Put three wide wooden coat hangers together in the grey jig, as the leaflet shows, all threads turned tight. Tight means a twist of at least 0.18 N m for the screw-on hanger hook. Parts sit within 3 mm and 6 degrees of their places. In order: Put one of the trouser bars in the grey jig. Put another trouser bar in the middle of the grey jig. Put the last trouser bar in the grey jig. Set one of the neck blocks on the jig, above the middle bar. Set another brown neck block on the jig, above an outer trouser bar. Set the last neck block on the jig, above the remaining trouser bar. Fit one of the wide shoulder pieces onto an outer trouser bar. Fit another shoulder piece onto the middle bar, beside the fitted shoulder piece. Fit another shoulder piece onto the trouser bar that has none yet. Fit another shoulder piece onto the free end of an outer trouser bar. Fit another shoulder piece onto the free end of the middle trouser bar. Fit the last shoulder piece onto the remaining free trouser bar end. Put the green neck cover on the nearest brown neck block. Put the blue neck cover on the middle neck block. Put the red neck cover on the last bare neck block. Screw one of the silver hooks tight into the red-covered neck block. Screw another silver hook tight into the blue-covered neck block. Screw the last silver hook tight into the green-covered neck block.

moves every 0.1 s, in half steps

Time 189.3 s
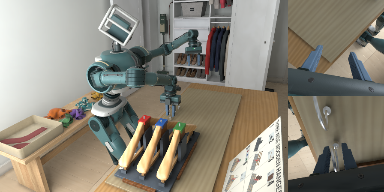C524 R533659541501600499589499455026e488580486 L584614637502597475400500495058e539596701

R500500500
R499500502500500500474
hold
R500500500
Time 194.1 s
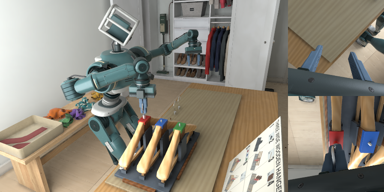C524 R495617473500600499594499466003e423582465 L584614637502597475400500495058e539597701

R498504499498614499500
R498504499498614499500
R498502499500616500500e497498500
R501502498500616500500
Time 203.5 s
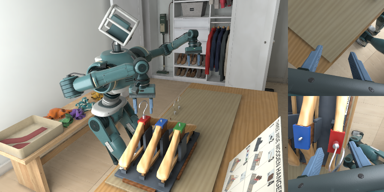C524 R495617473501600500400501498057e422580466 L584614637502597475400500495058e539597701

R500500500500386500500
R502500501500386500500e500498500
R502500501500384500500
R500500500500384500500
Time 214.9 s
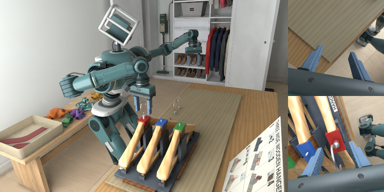C524 R495615472501600500420501559056e422580466 L584614637502597475400500495058e539596701

R502448501
R502440504499498502470
R510444517499482502500e520466507
R518460536502462501500e524466508
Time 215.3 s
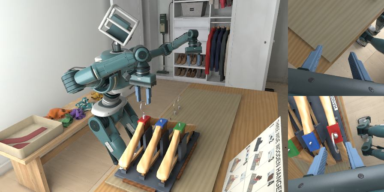C524 R496603475501600500414501552037e425574467 L584614637502597475400500495058e539597701

R528490553500440500500e529476504
R536518566500426500500e539484501
R539532571500420500500e544488500
R541532572500418500500e548488503
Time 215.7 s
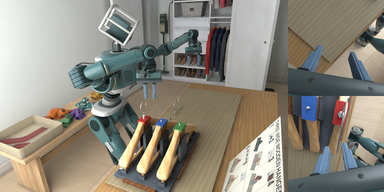C524 R503606487500600499400500507026e433570468 L584614637502597475400500495058e539596701

R540532574501418498500e549490504
R540534574503418500500e555492506
R539534571500420500500
R539532571500420500500
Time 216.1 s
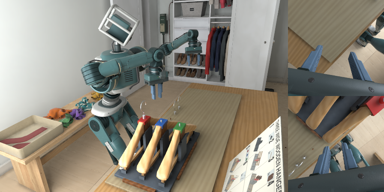C524 R513614505500600499419500442026e446568469 L584614637502597475400500495058e539597701

R541532572501418498500
R541532572501418498500
R538532573500418500500e571500522
R538532573500420500500e571500528
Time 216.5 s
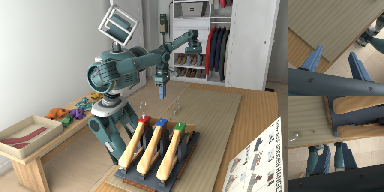C524 R521621521500600499468499405026e461568473 L584614637502597475400500495058e539597701

R539534571501420498500e573510529
R541532572503418500500e573514532
R541532572502418501500e573512539
R539532571500418500500e571518542
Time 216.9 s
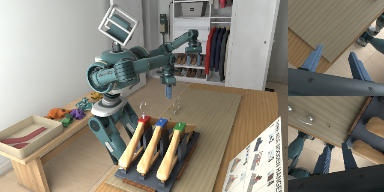C524 R530628537500600499528499404026e477570481 L584614637502597475400500495058e539597701

R538532573501418498500e567522544
R538532573501420498500
R539532571501420498500
R539532568501422498500
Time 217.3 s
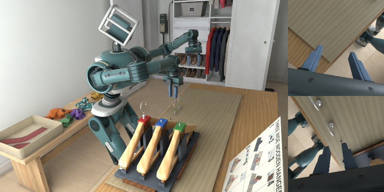C524 R538635552501600499578499437026e492575491 L584614637502597475400500495058e539597701

R526532549501444498500
R513528527500470500500
R506518509
hold
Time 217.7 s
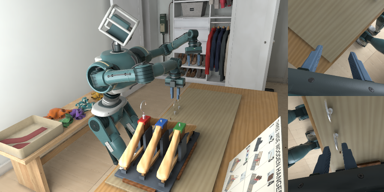C524 R541640558501600499589499454026e498579497 L584614637502597475400500495058e539597701

R501500498501500498500
hold
hold
R500514500
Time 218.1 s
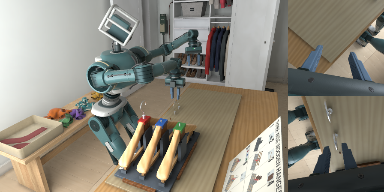C524 R541640558501600500589499454026e497579497 L584614637502597475400500495058e539597701

R498530499
R498550499
R498564499499502502500
R499564502
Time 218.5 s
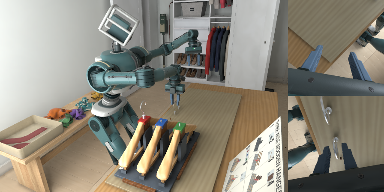C524 R541652557500600499588499453026e498584497 L584614637502597475400500495058e539597701

R500554500
R500540500
R500528500
R500514500
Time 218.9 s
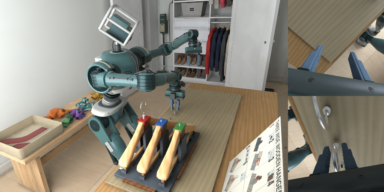C524 R541659557500600499588499453026e500589497 L584614637502597475400500495058e539597701

hold
hold
R500500500500500500474
hold
hold
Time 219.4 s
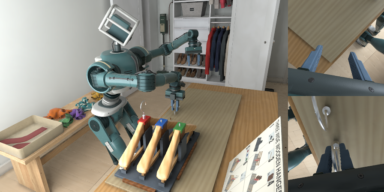C524 R541660557501600499588499453013e500590497 L584614637502597475400500495058e539597701

hold
hold
hold
hold
hold
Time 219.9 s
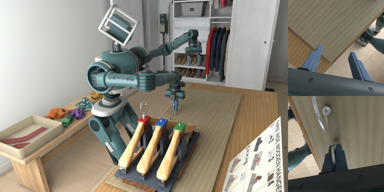C524 R541660557501600499588499453003e500590497 L584614637502597475400500495058e539597701

R500484500
R500466500
R499450494
R495442484500496500500
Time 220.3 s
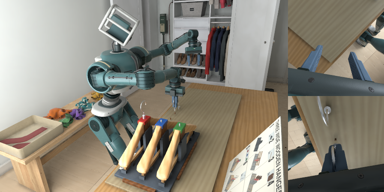C524 R541652557501600499589499454003e499586497 L584614637502597475400500495058e539597701

R486444455500492500500e466464465
R477450423500486500500
R471452401500484500500
R470454393500482500500
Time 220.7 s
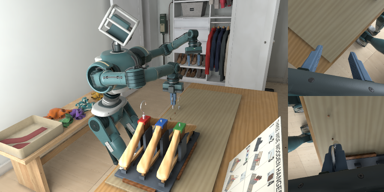C524 R537642542502600499592498462003e488580486 L584614637502597475400500495058e539597701

R469454390499480502500
R469454390499480502500
R469454390499480502500
R469454390499480502500
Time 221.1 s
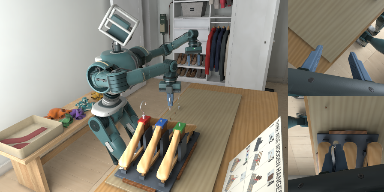C524 R529631516501600499597499478003e470579473 L584614637502597475400500495058e539597701

R469454390499482502500e419492468
R469454390500482500500
R469454390500480500500
R469454390499480502500
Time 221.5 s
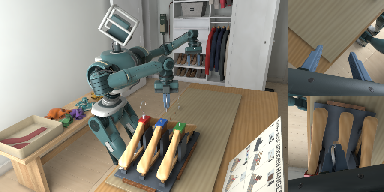C524 R522621492501600500600499492003e454579467 L584614637502597475400500495058e539597701

R469454390497482500500
R468454392497482500500
R470458396499482502500e465494497
R474464407500484500500
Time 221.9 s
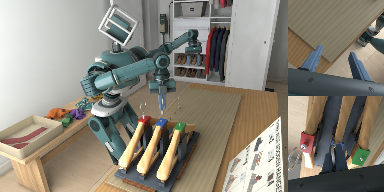C524 R515611469501600500600499505003e444579466 L584614637502597475400500495058e539597701

R483488438498488499500
R493512470497494500500
R500514490
hold
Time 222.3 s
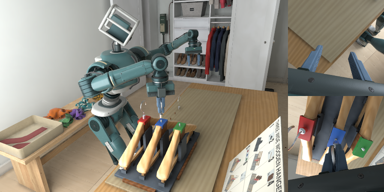C524 R514612463501600499600499509003e442580465 L584614637502597475400500495058e539597701

R499500502
hold
R500502500
R500504500
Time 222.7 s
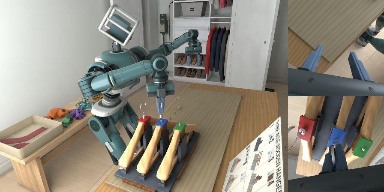C524 R514612463501600499600499509003e442580465 L584614637502597475400500495058e539597701

R500510500
R500514500
R500516500
R500516500
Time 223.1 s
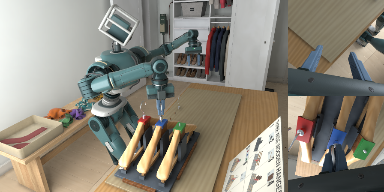C524 R514615463501600499600499509003e441581465 L584614637502597475400500495058e539597701

R500516500
R500514500
R502510501
hold
hold
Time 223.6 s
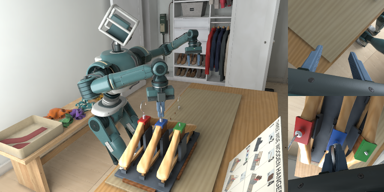C524 R514617463501600498600499509003e441582465 L584614637502597475400500495058e539597701

R500506500502548501500
R500506500500596500500
R500504500500616500500e499492502
R500504500500616500500
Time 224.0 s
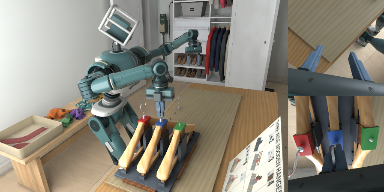C524 R514617463501600499589499455003e441581465 L584614637502597475400500495058e539597701

R500502500500618500500
R500502500500618500500
R500502500500618500500
R500502500500618500500e499492502
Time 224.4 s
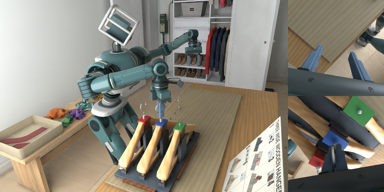C524 R514617463500600499523499403003e441581465 L584614637502597475400500495058e539597701

R500502500500618500500
R500500500500618500500
R500500500500618500500
R500500500500616500500
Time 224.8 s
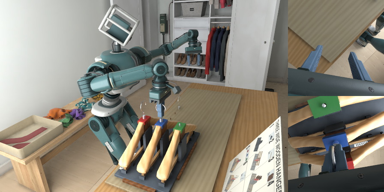C524 R514617463500600500449500414003e441580465 L584614637502597475400500495058e539597701

R500500500500616500500e499490502
R500500500500618500500
R500500500499618502500
R500500500499616502500
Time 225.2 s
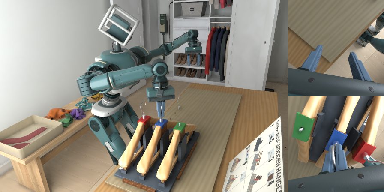C524 R514617463501600500401501483003e440578465 L584614637502597475400500495058e539597701

R500500500500616500500
R500498500500616500500e496492502
R500498500500616500500
R500498500500610500540
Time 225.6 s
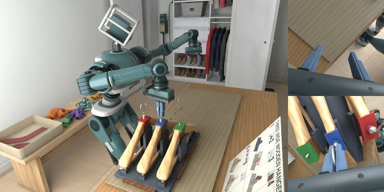C524 R514617463501600500431501572003e440577466 L584614637502597475400500495058e539597701

R500498500500576500540
R500500500500534500540
R500502500502502501540
R500500500502478501533
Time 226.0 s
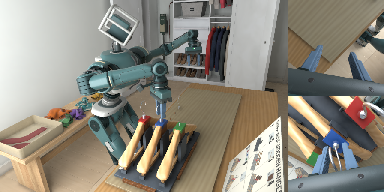C524 R514617463501600500459501591028e440577466 L584614637502597475400500495058e539597701

R500500500500440500500e502496501
R500500500500404500500
R500500500500388500500
R500500500500386500500
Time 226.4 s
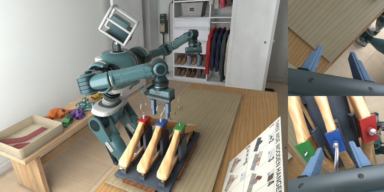C524 R514617463501600501419500559057e440578466 L584614637502597475400500495058e539597701

R500500500500384500500
R500500500500384500500e500500500
R500500500500384500500
R500500500500384500500
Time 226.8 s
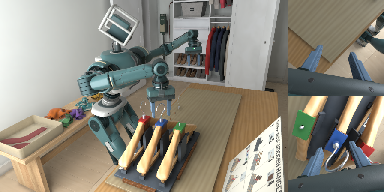C524 R514617463500600500406500467057e441578465 L584614637502597475400500495058e539597701

R500500500500386500500
R500500500500386500500
R500500500500384500500e497500500
R498500499500384500500
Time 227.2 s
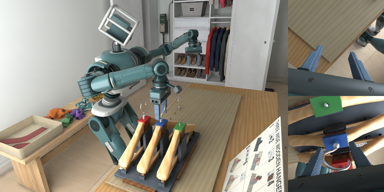C524 R514617463500600499463499407057e441579465 L584614637502597475400500495058e539597701

R500500500500384500500
R500502500500386500500
R500502500500386500500
R500500500500384500500e500498500
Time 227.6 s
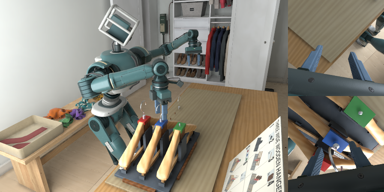C524 R514617463500600499546499411057e441581465 L584614637502597475400500495058e539597701

R500500500502384501500
R502500501502384501500
R500502500500384500500
R500500500501386498500
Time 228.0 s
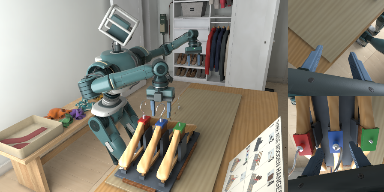C524 R514617463501600499597499478057e441582465 L584614637502597475400500495058e539597701

R500500500500386500500e498504499
R500500500500384500500
R500500500500384500500
R500500500500384500500e500502500
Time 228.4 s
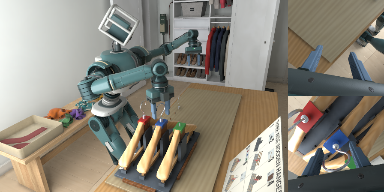C524 R514617463501600499587499550057e441583464 L584614637502597475400500495058e539596701

R500498500500386500500
R500498500500394500460
R500500500500432500460
R502500501500474500460
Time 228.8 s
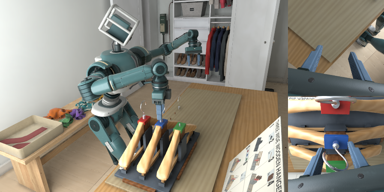C524 R514617463502600500522500597047e441583464 L584614637502597475400500495058e539597701

R500500500500496500460
R500500500500500500462
hold
hold
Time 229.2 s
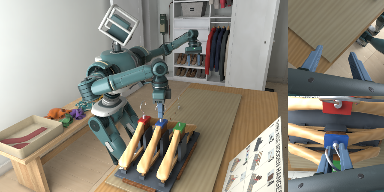C524 R514617463502600500520500598011e441583464 L584614637502597475400500495058e539597701

hold
hold
hold
hold
hold
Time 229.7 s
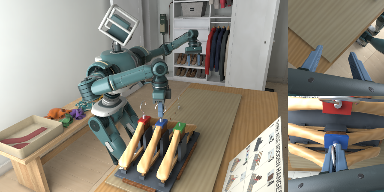C524 R514617463501600500520500598003e441583464 L584614637502597475400500495058e539597701

R500502500500548500500e499492502
R500502500500596500500
R500502500500616500500
R500504500500616500500
